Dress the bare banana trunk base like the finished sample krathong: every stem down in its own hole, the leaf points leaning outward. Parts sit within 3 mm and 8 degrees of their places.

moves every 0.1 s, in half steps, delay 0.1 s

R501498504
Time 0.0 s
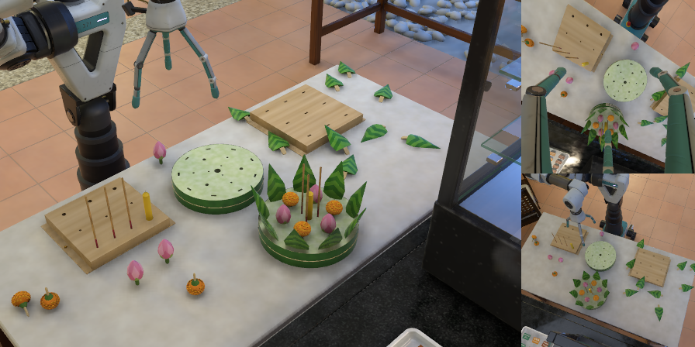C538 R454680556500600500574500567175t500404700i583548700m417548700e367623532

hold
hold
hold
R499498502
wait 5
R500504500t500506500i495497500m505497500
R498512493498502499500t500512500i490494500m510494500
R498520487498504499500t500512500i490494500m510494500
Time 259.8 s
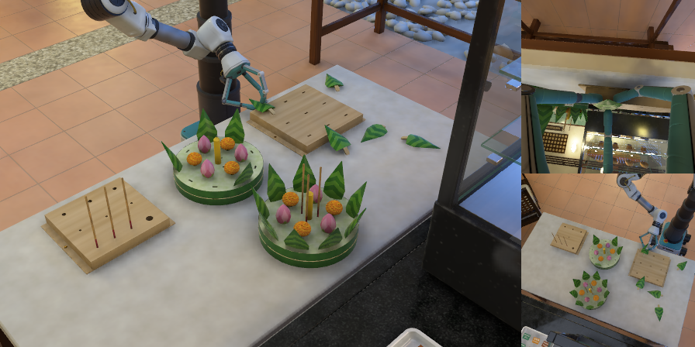C538 R503759652551556435586468539022t500483666i514508666m483509666e399673661

R499484504
R499478502i496498499e494484494
R501476502t500502499m504498499
R501476502
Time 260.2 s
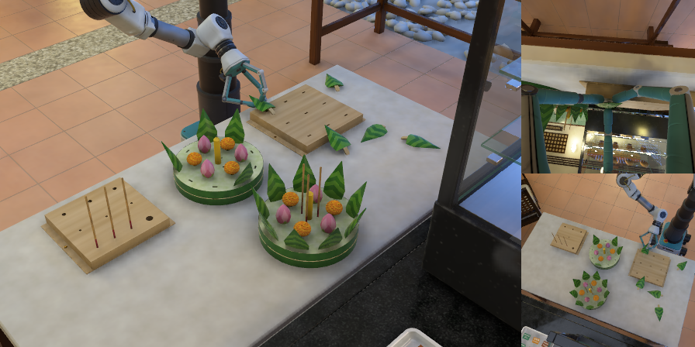C538 R503756652551556435586468539016t500486666i513507666m486508666e399671660

R501476504i498500499
R499476502
R499476502t500502500i498500500m503498500
R501476502
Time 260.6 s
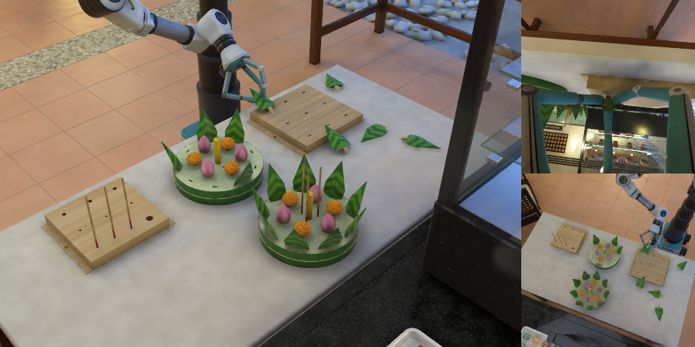C538 R503752652551556435586468539014t500487666i511507666m488507666e397670660

R501474502i498499500
R501470502t500502499i497498499m503498499
R503462497501502498500t500502499
R513456472509508497500t500502499
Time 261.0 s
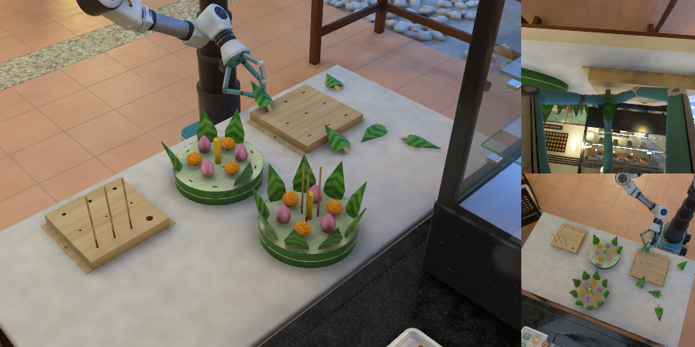C538 R503747652551556435586467539011t500489666i510505666m488507667e396668659

R524454442518518497500t500502500m503498499e496460484
R528458416529530494500e504454480
R519464412538542493500m504498498e508454480
R494468425547554491500i498500500
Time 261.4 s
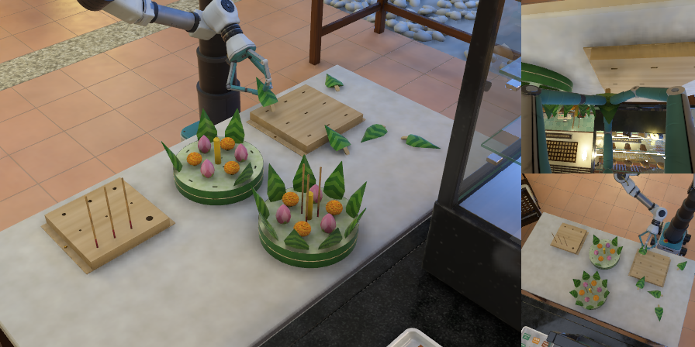C538 R506741639543564437590460520010t500489666i510505666m488507667e397662657

R473472444551566490500i497500499
R471474445550572492500
R482478436546576493500i498501499
R494478423543578496500i497500499m504497497e548476479
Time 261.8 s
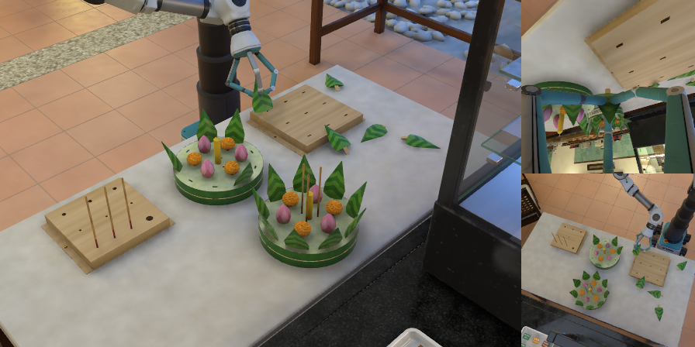C538 R501738629522581445585457471010t500490666i510505666m488507667e399656654

R500480418538580499500t500502499m505497497e561476477
R500478418533582502500i496500499m505496497e574478477
R500478418530584505500
R500476416525584506500m506497497
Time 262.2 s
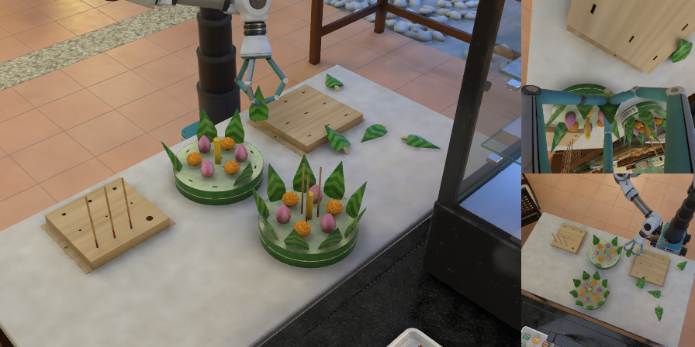C538 R499736614498591459559468426010t500490666i509505666m488506667e411653650

R501478415520584508500m506497497
R500486412515580511500t500501499i498501499m505498497
R500498418510574514500
R500520439505552512500t500501500i497501499
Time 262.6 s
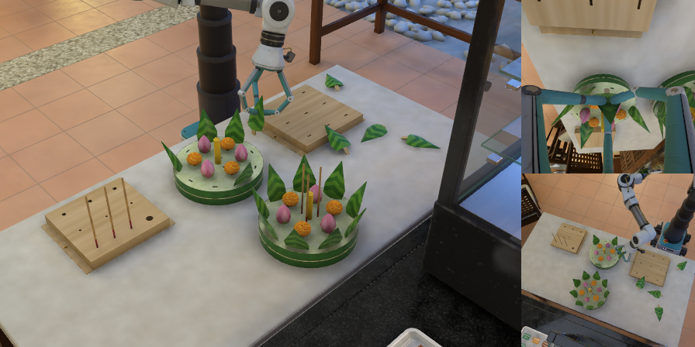C538 R498734600476594476518480404010t500490666i510505666m488507667e430653649

R498536466500530506500t500501500m505497497
R495532488499512504500i496500498m506496496
R497516497t500501500i498501499m504497497
Ri498501500e508496500
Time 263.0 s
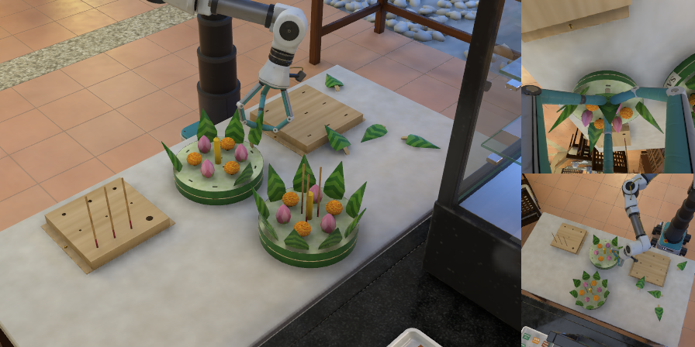C538 R497739595470593481505482402010t500490666i510505666m488507667e438655650

hold
R499496504498500499500
R499496504
hold
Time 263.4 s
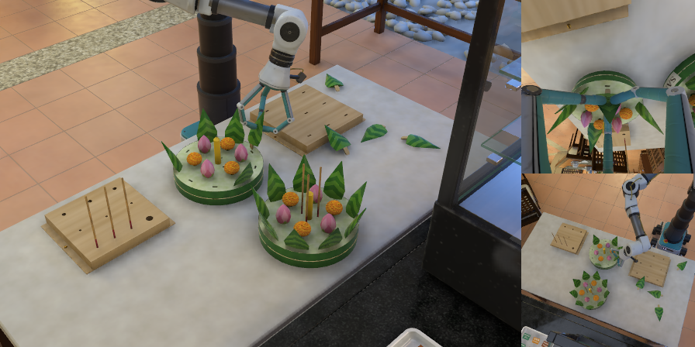C538 R497739595470593480505481402010t500490666i510505666m488507667e438654650

hold
R501500504501502498500
R499504504500504494500
R497508503
R497510503
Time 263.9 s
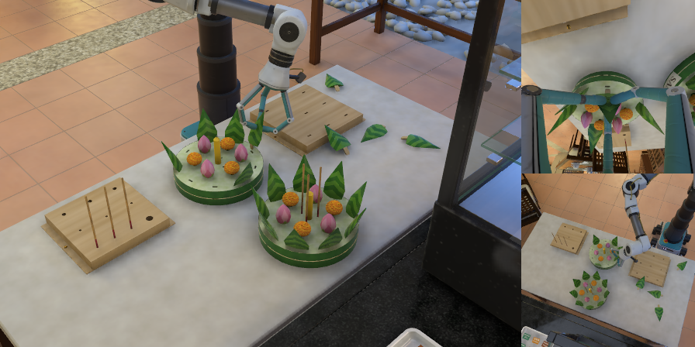C538 R497740595471594481503481402010t500490666i510505666m488507667e437655650

R501510504
R501510504
R501510504
R499512502
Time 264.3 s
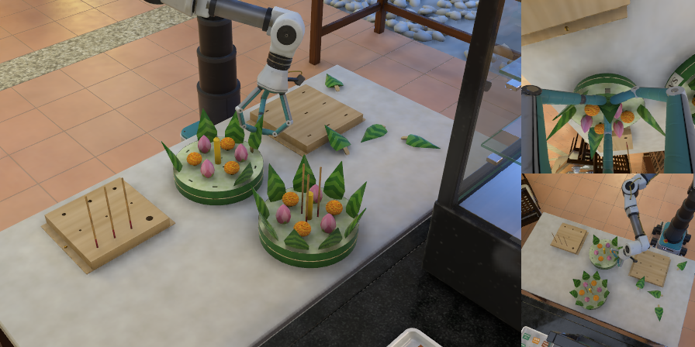C538 R497743595472594481502481402010t500490666i510505666m488507667e437656650

R499512502
R499510502
R501510502
R501510504
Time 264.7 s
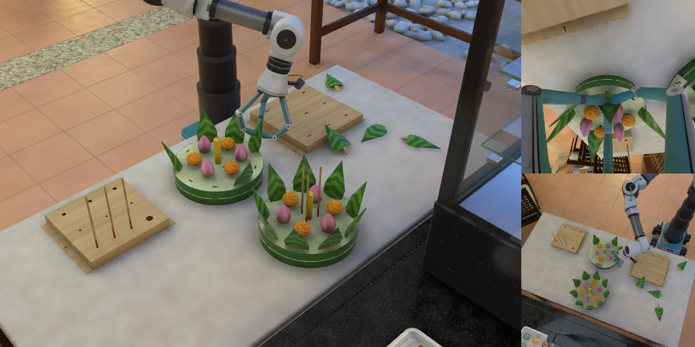C538 R497745595472594481502481402010t500490666i510505666m488507667e437657651

R501512504
R501510504
hold
hold
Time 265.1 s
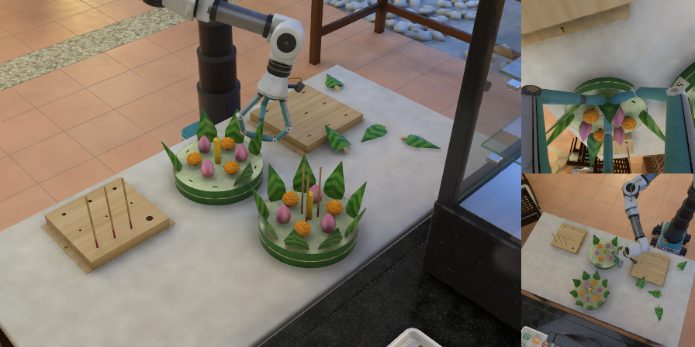C538 R497747595472594481502481402010t500490666i510505666m488507667e438658651

hold
Rt500500499m504498498
R499498502t500500499i499500500m501499499
Rt500499500i501500500m499500500
Ri501501500m499501500
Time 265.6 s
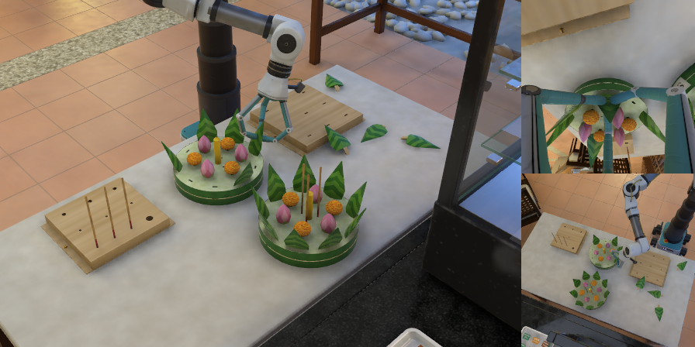C538 R497748595472594481502481402011t500489666i510505666m488507667e438658651

Rt500498501i502502500m498501500
R499498504t500497500i503502500m498501500
Rt500493500i505503500m495503500
Rt500494501i505503501m497502501
